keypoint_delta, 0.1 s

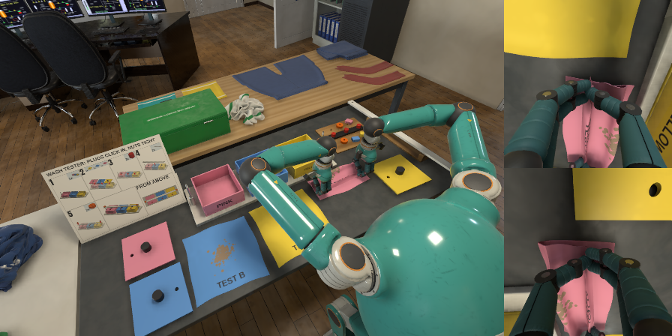R 395 832 755, 0 100 -1, 42 -1 -91, 0, tips 0 -3 141, 12 5 144, -12 5 144. L 205 830 669, 0 100 0, -42 1 91, 0, tips 0 5 142, 12 -4 144, -12 -6 144. Base. Camera 850, -6 71 70, 100 9 0

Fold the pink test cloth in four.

R503501496500499499500499499t500526481i500478487m500478487 L502501496t500472480i500522487m500524487
